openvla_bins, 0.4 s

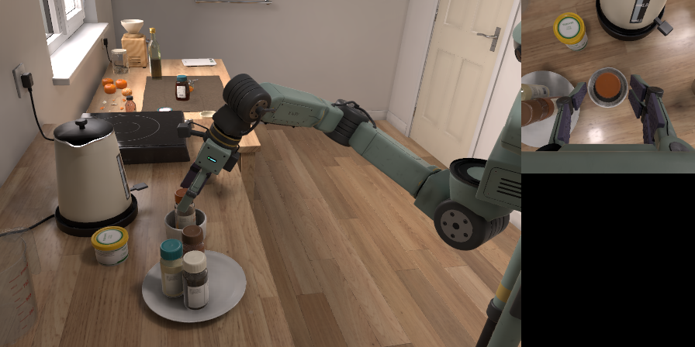R -151 44 892, -51 75 42, 6 -46 88, 70. Camera 574, 4 -88 -47

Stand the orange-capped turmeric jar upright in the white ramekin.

143 105 114 128 128 128 148
